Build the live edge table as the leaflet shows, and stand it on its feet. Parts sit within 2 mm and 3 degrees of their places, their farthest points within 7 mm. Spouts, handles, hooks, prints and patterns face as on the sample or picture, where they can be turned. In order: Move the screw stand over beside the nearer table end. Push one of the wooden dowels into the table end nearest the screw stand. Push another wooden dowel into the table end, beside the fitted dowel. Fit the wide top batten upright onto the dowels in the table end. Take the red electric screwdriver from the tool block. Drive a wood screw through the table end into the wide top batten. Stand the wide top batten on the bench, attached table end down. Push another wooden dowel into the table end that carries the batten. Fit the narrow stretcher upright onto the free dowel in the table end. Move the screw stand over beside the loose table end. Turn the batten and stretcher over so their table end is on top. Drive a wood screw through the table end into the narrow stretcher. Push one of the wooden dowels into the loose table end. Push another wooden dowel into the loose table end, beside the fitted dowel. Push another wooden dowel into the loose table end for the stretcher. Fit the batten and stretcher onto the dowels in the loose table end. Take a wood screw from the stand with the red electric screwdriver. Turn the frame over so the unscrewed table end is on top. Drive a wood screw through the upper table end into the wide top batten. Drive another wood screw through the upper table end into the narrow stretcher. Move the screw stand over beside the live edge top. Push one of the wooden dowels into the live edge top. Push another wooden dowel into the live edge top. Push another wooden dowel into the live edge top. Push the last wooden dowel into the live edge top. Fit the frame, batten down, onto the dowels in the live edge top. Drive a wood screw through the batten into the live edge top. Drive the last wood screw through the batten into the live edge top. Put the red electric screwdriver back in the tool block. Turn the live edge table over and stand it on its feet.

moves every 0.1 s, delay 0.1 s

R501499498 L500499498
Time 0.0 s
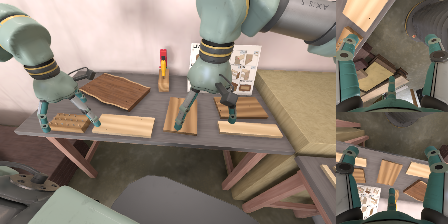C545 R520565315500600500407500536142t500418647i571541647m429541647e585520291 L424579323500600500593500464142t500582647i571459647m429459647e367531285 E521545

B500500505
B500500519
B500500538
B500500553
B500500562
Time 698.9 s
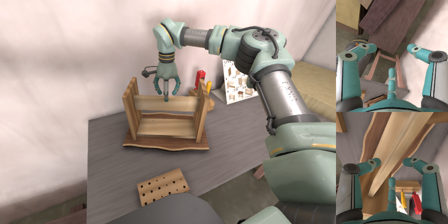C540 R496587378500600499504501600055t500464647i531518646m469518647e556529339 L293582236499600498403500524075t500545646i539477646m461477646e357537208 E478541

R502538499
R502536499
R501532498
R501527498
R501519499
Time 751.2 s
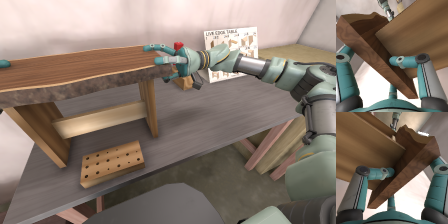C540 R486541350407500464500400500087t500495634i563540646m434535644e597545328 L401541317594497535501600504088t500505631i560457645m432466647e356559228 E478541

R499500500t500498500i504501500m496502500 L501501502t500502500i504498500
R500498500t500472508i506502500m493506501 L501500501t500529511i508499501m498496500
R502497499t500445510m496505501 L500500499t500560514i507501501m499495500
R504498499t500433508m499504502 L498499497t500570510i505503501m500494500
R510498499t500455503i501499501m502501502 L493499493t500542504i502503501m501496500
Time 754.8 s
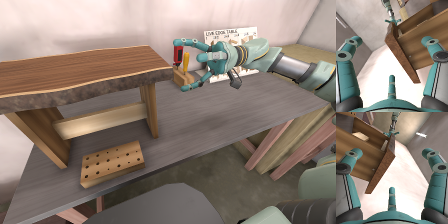C540 R511535341407500464500400500135t500425647i565538647m435538647e615546312 L390536295594497535501600504134t500575647i565463647m435462646e355556209 E478541

done
